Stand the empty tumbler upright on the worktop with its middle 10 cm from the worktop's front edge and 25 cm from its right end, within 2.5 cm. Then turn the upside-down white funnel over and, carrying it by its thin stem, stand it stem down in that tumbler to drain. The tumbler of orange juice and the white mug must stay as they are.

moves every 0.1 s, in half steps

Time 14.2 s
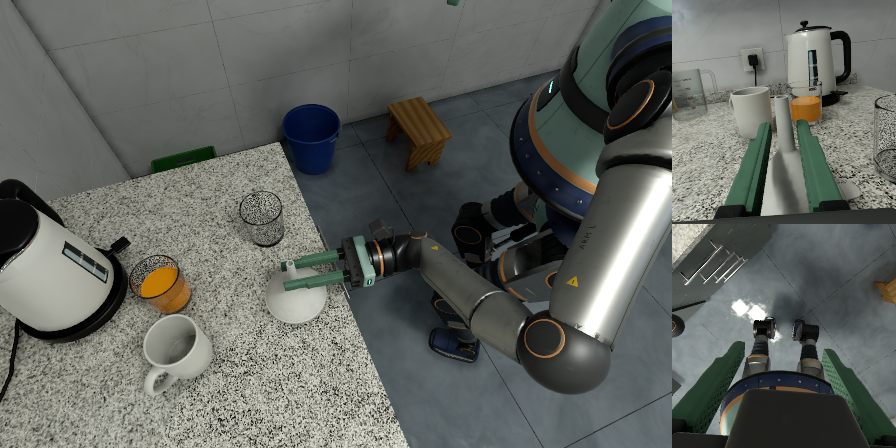C556 R550571411500600499540501592080e595523467 L479641320402500478478501598025e562601279

L500502500500500500496
hold
L500500500500500500496
hold
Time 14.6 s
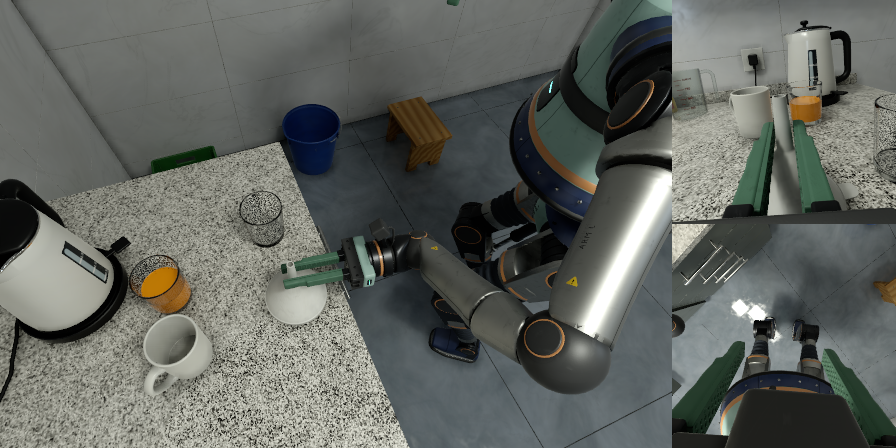C556 R550571411500600499540501592080e595523467 L479641320402500478478501598018e562601279

L500500500500500500496
hold
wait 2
L500482500
L500450500
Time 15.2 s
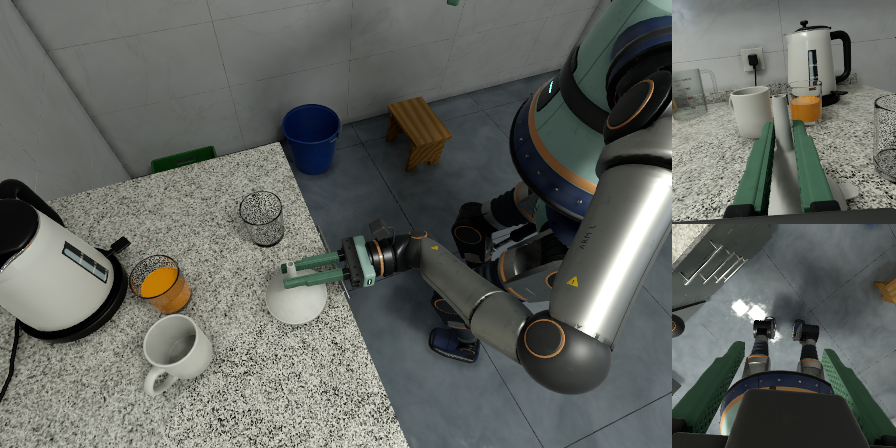C556 R550571411500600499540501592080e595523467 L479640320402500478478501598017e562601278

L499420498505500501500
L500404500519500505500
L498408504538502509500
L495430508559504513500
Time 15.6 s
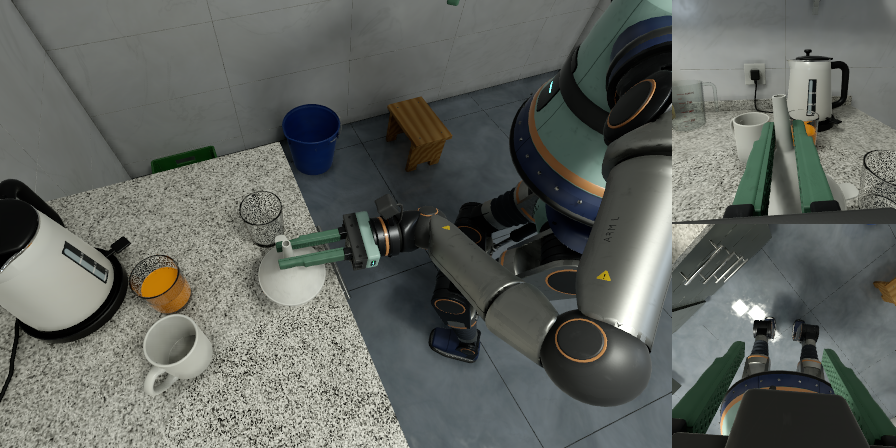C556 R550571411500600499540501592080e595523467 L479621320402501479479485597017e562588274

L493450511570504516500
L492460514575504515500
L491464520578504516500
L488468523577502514500
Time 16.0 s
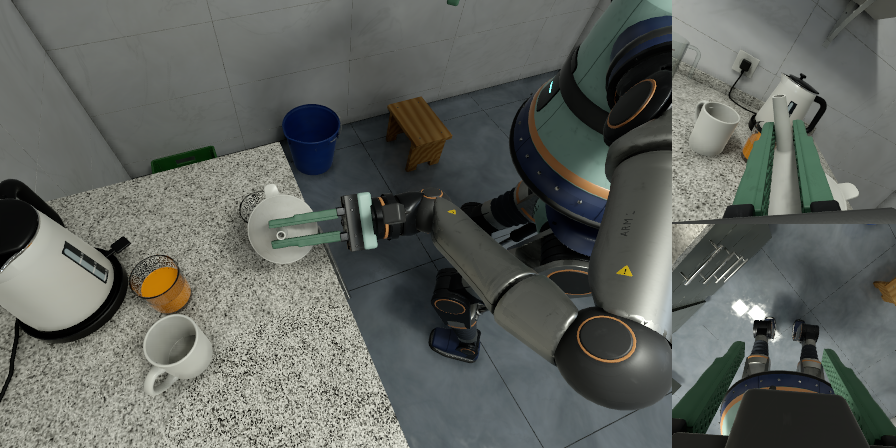C556 R550571411500600499540501592080e595523467 L477611323402500482487434574017e562584273

L486476527576504513500
L484482531576504513500e490520511
L481486535578504513500e488528514
L482490536577504511500
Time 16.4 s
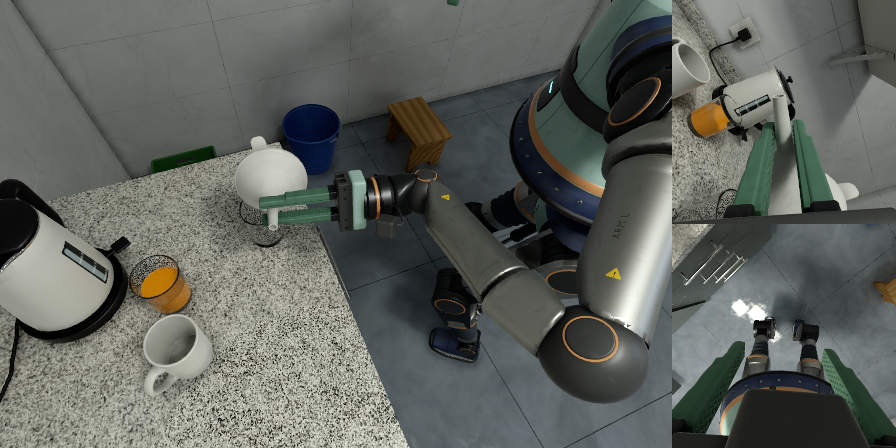C556 R550571411500600499540501592080e595523467 L474607329401500485495406533017e560589275

L482494536575504511500
L482496536576504510500
L482500536578504509500
L482502536576504510500
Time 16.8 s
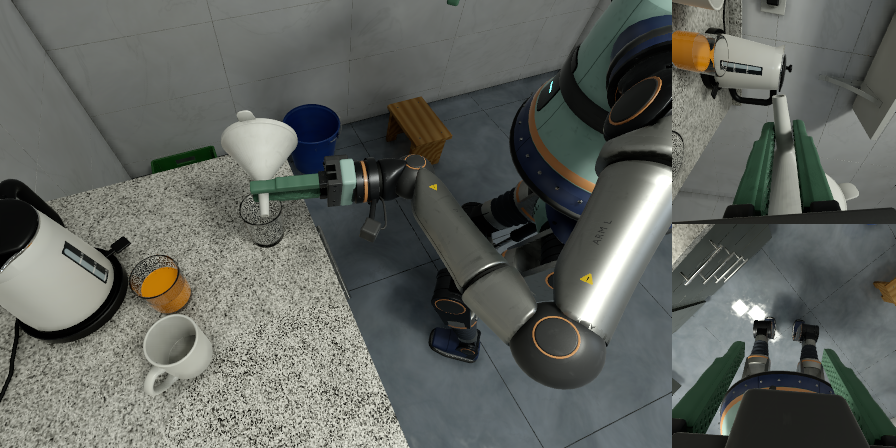C556 R550571411500600499540501592080e595523467 L470606337401501488502403475017e558599280

L482504536576504510500
L482508536577504507500e495546531
L482512536577504507500e496546533
L483516534576504505500
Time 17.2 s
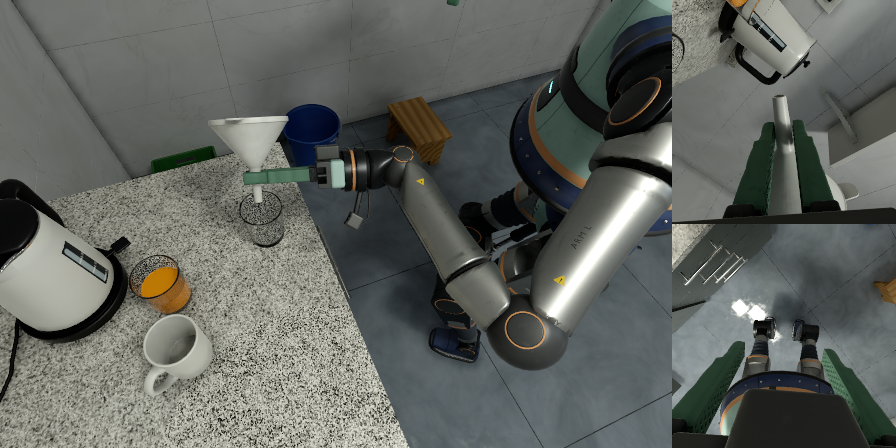C556 R550571411500600499540501592080e595523467 L466607345400500491506433426017e557610287

L486526532576504505500
L487534529573504505500
L488544526561504505500
L492556521544502503500e518538529
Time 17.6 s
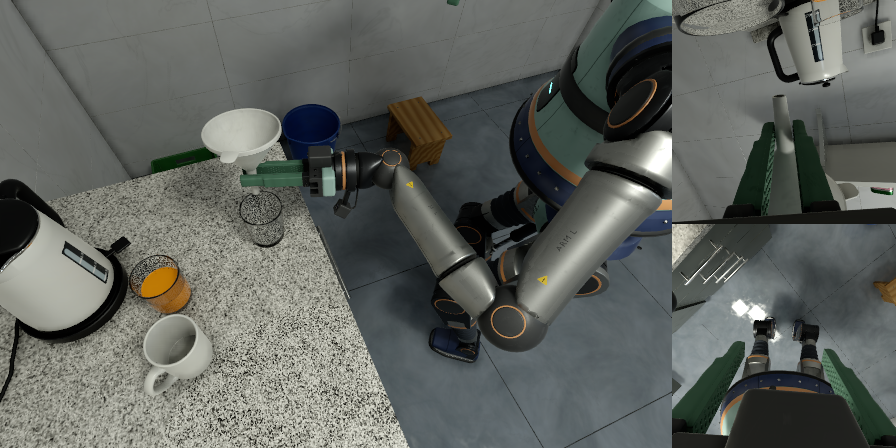C556 R550571411500600499540501592080e595523467 L462615352400500495505488401017e560621295

L496556512524502502500
L497548507
L499534503
hold
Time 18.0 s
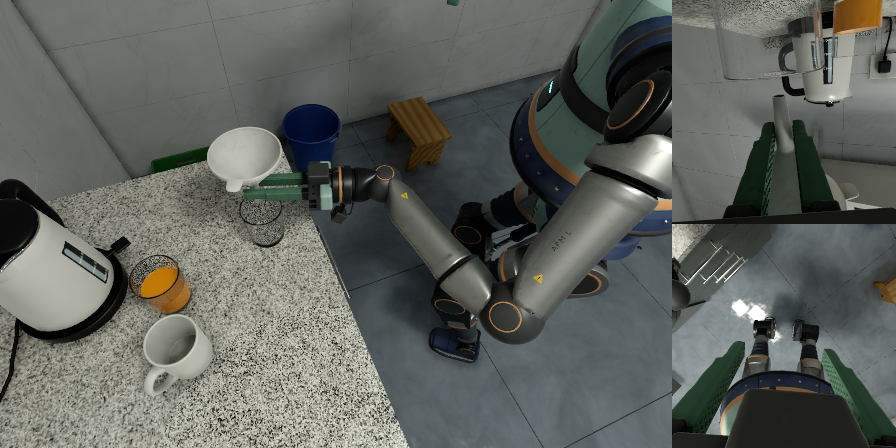C556 R550571411500600499540501592080e595523467 L462625354400500496504499400017e563625298

hold
hold
hold
L500522500502500499500
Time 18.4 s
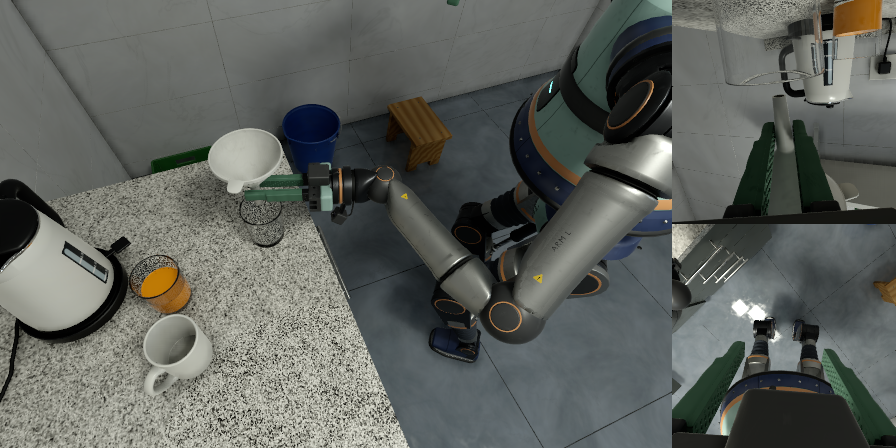C556 R550571411500600499540501592080e595523467 L462625354400500496504499400017e563625298

L499544498
L499546498501498502500
L500536500
L501528502502500499500
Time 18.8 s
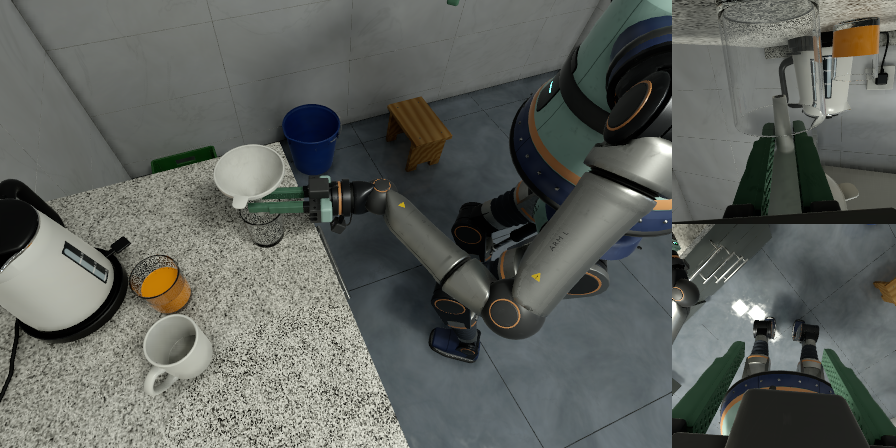C556 R550571411500600499540501592080e595523467 L461634354400500495505500400017e565629301

L500518500
hold
L500502500
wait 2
L500500500500500500540
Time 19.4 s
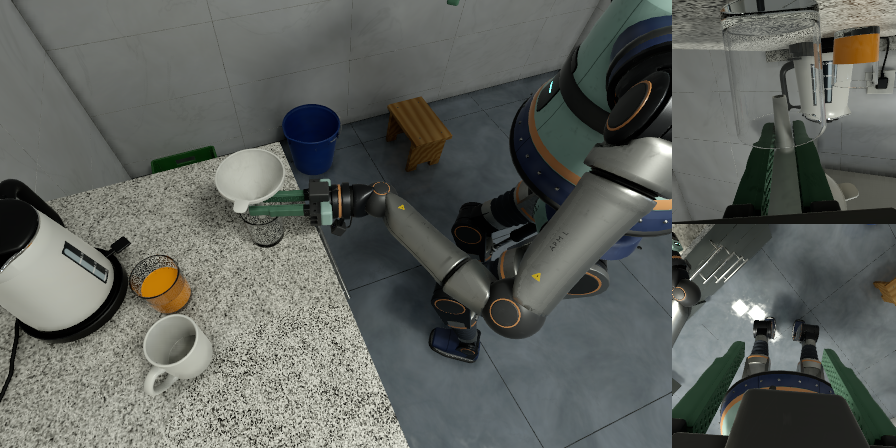C556 R550571411500600499540501592080e595523467 L461636354400500495505501400017e566629301

L500500500500500500540
L500500500500500500540
L500500500500500500540
L500498500500500500540
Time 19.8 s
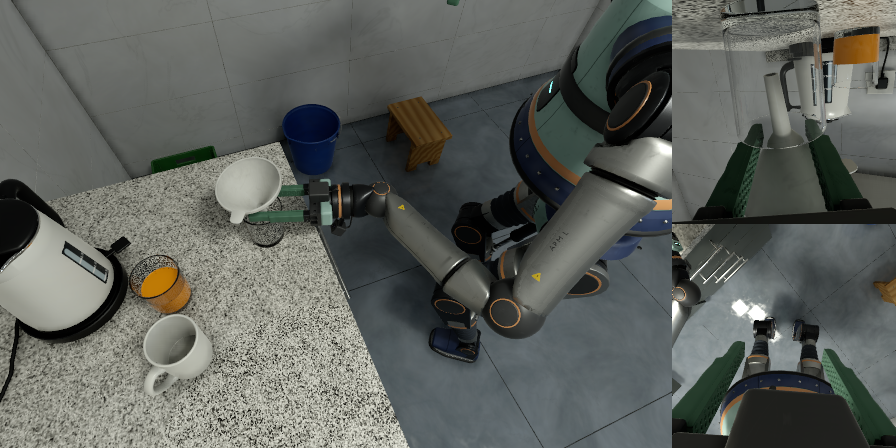C556 R550571411500600499540501592080e595523467 L461636354400500495505501400043e566629301

L500498500500500500532
hold
hold
hold
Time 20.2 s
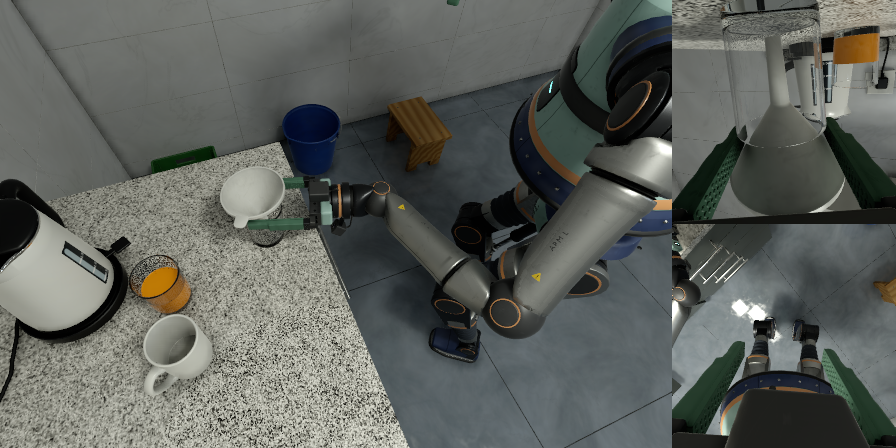C556 R550571411500600499540501592080e595523467 L461636354400501495505501400079e566629301

hold
L516500500e504496491
L548500501e519498481
L575496504e534502475
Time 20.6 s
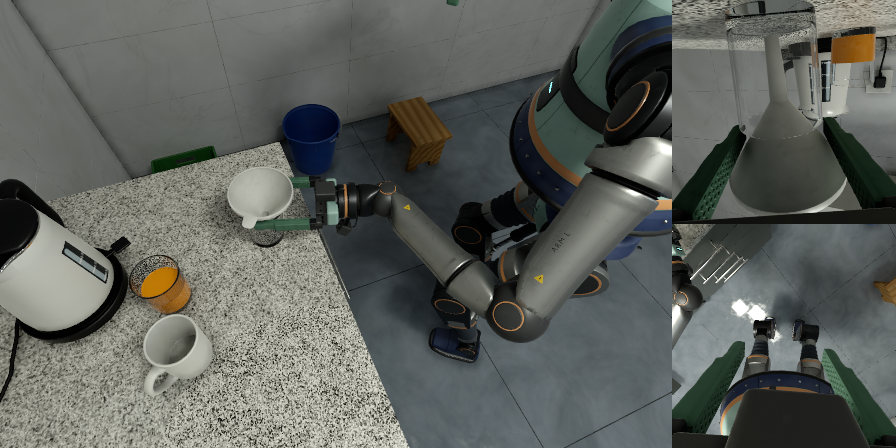C556 R550571411500600499540501592080e595523467 L466636354400501495505501400080e568629299

L592490505498500501500e540502473
L592486505e541500475
L578484504e535500481
L562484502e527500486
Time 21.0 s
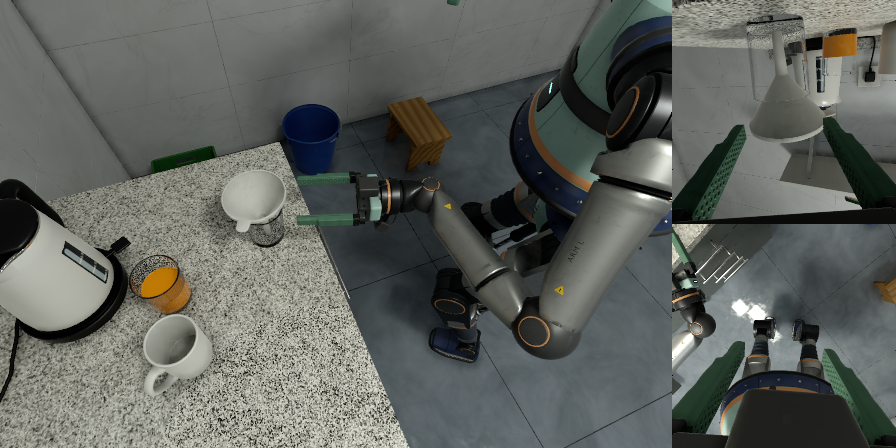C556 R550571411500600499540501592080e595523467 L485633355400501496504500400080e576629294

L550484502e522500489
L532490502e511500495
Le504500500
hold
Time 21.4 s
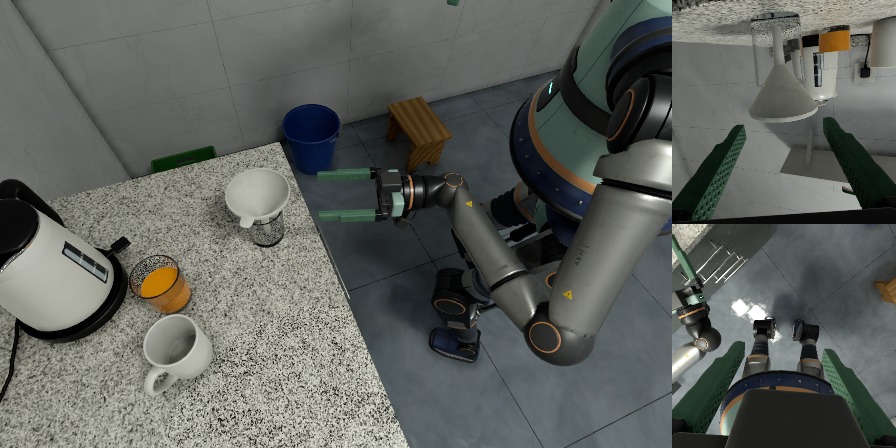C556 R550571411500600499540501592080e595523467 L493631355400500495505500400080e579628292

hold
hold
hold
hold
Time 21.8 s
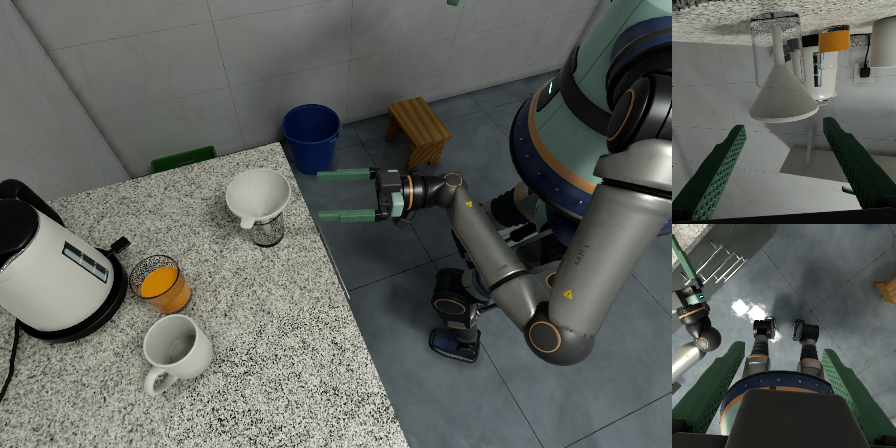C556 R550571411500600499540501592080e595523467 L493631355400500495505500400080e579629292

hold
hold
hold
hold
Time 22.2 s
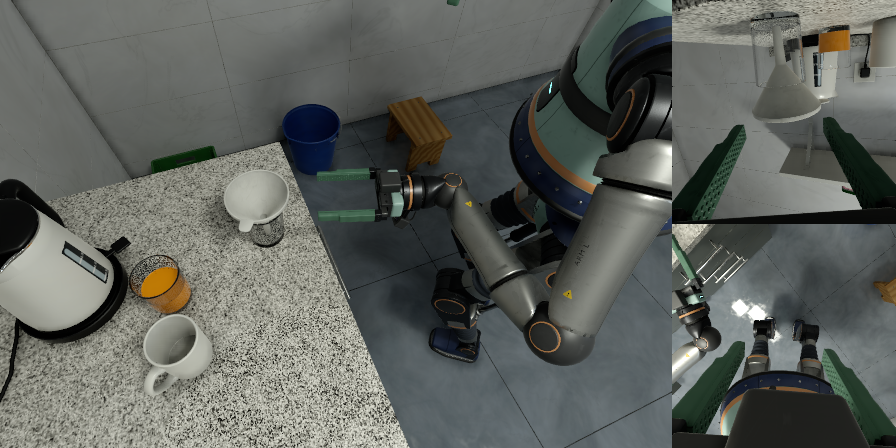C556 R550571411500600499540501592080e595523467 L493631355400500495505500400080e579629292

hold
hold
hold
hold
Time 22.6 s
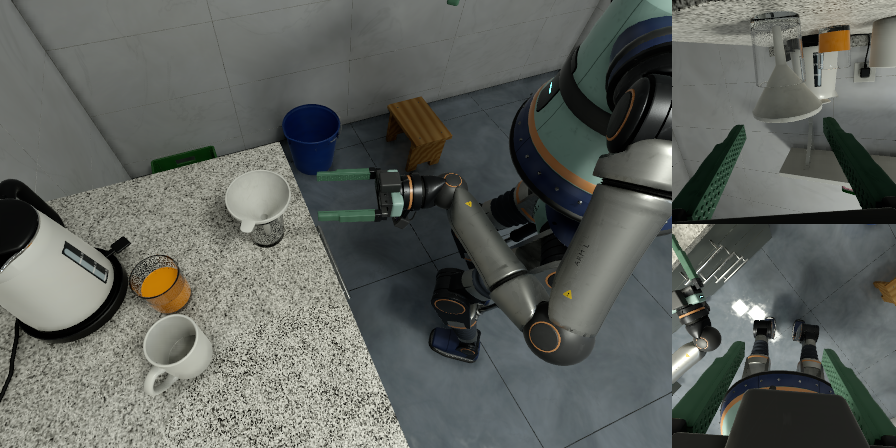C556 R550571411500600499540501592080e595523467 L493631355400500495505500400080e579629292

hold
hold
hold
hold
